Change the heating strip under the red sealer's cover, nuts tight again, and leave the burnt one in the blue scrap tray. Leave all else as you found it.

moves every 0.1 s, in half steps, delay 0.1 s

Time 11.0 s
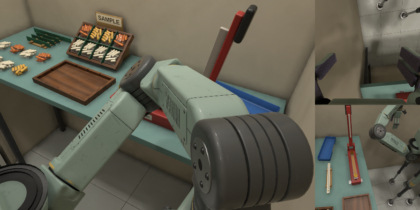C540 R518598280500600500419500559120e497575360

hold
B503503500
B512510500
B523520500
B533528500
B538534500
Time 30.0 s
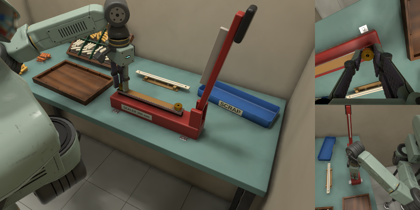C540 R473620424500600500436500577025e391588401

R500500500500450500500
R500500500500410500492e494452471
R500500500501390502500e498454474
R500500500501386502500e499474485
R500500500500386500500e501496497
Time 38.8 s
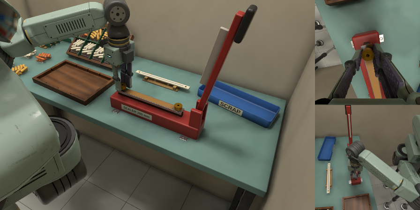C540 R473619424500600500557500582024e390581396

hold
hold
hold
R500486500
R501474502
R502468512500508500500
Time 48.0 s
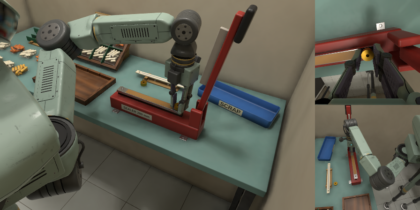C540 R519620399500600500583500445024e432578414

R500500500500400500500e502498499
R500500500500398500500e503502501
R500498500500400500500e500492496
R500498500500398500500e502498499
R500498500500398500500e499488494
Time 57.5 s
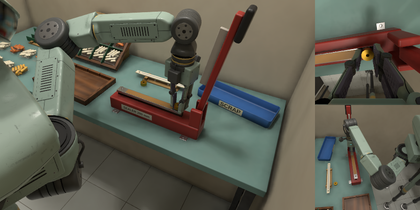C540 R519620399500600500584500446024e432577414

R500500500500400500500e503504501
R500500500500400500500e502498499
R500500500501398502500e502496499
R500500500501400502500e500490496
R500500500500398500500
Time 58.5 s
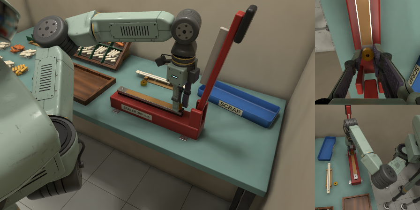C540 R519620399500600500555500583024e432575413

R500500500500500500510
R500500500501498502508
R498500501500504500500
R500500500500540500500
R500500500500578500500
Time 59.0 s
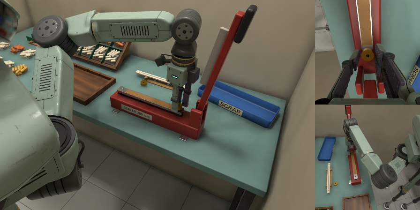C540 R519620399500600500555500583032e431575413

R502500499500598500500
R500500500500602500500e520552526
R500502500500602500500e515534515
R500502500500602500500e507514505
R500500500500600500500e501494497
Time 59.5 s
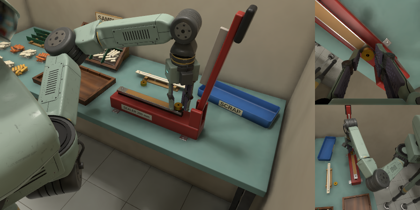C540 R519620399500600500599500515032e435585418

R500498500500602500500e505502502
R500500500500604500500e500498500
R500502500500604500500e500500500
R500500500500602500500e499496498
R500500500500596500487
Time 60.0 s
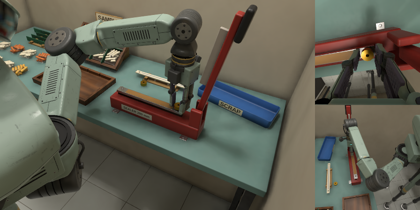C540 R519620399500600500571500430032e435585418

R500500500500562500500e504506503
R500500500500526500500e496494497
R500498500500504500500
R500498500500490500500
R500498500500456500500
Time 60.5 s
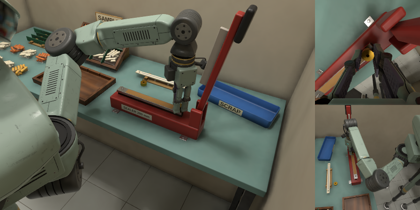C540 R519620399500600500532500405025e435586418

R500498500500420500492
R500498500500402500500
R500498500500400500500e487460480
R500498500500400500500e497490495
R500498500500398500500e502500499
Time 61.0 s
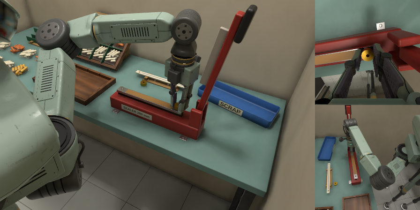C540 R519620399500600500583500445024e432577414

R500498500500396500500e503504501
R500498500500398500500e500492496
R500498500501400502500e501494497
R500498500501398502500e503500501
R500498500501398502500e502496499
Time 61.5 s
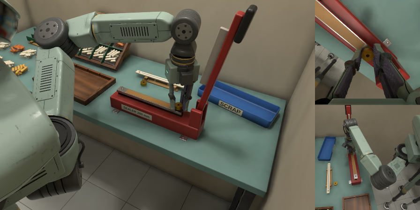C540 R519620399500600500590500543024e432577414

R500498500500406500510
R500498500500440500508
R500498500500480500500
R501500502500534500500
R500502500500578500500e515542524
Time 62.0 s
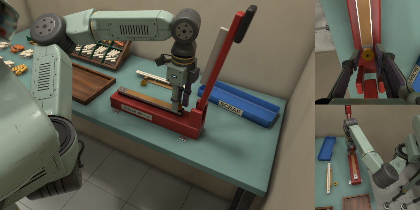C540 R519619399500600500556500583032e431573412

R500502500501598502500
R500500500501604502500
R500500500500604500500
R500500500500602500500e507522510
R500502500500602500500e504508503
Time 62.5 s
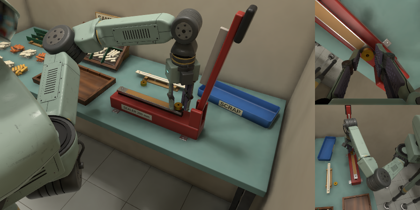C540 R519619399500600500599500516032e435584418

R500500500500600500500e500500500
R500500500500602500500e499496498
R500500500500604500500e500498500
R500500500500600500500e500500500
R500500500500594500487e500502500
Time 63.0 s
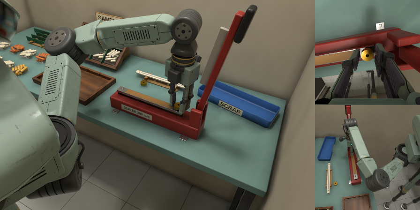C540 R519620399500600500571500430032e435585418

R500500500500564500500
R500500500500526500500
hold
R500500500500490500500
R500500500500456500500
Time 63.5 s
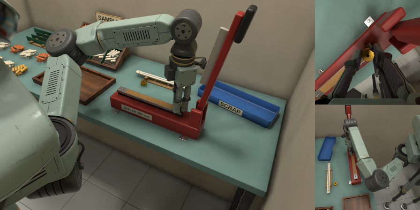C540 R519620399500600500532500405025e435586418

R500500500500420500492
R500500500500402500500
R500500500500398500500e486456478
R500500500500398500500e494480489
R500500500500398500500e500500500
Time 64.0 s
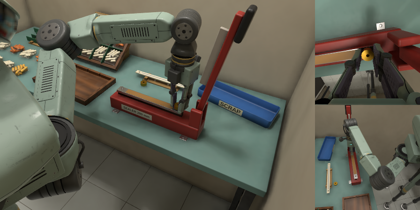C540 R519620399500600500584500445024e432577414

R500500500500400500500e500500500
R500500500500400500500e504504503
R500500500500398500500e502500499
R500500500500400500500e502500499
R500500500500398500500e497482490
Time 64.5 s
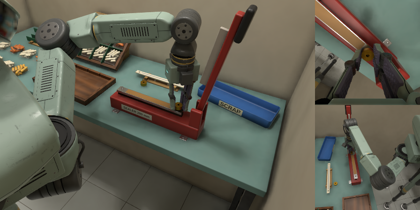C540 R519620399500600500594500533024e432577414

R500500500501404502500
R500500500501438502500
R500500500500478500500
hold
hold
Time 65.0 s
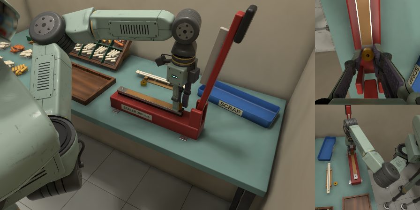C540 R519620399500600500555500583024e431572411

R500500500500498500510
R500500500500502500508
R500500500500538500500e506524515
R500500500500578500500
R501500502500600500500
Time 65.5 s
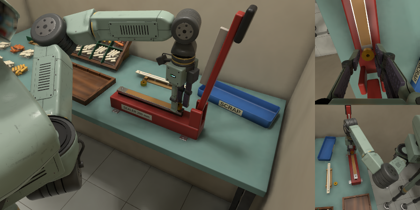C540 R519619399500600500569500572032e431573412

R500500500500602500500
R500500500500602500500e519550524
R500500500500600500500e514530513
R500500500500600500500e507514505
R500500500500602500500e499496498
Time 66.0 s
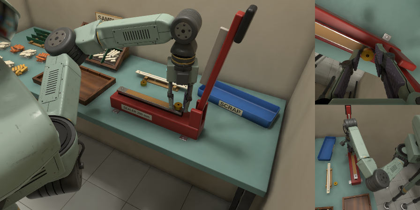C540 R519619399500600500599500488032e435585418

R500500500500602500500e501504502
R500500500500600500500e500498500
R500500500500602500500e500500500
R500500500500594500487e498492496
R500502500500562500500
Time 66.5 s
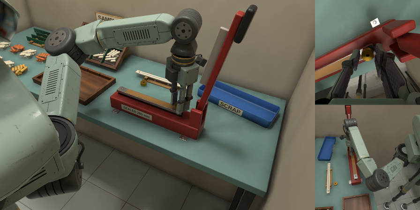C540 R519619399500600500550500414032e435585418

R500500500500528500500
hold
R500500500500490500500
R500500500500454500500
R500500500500420500492
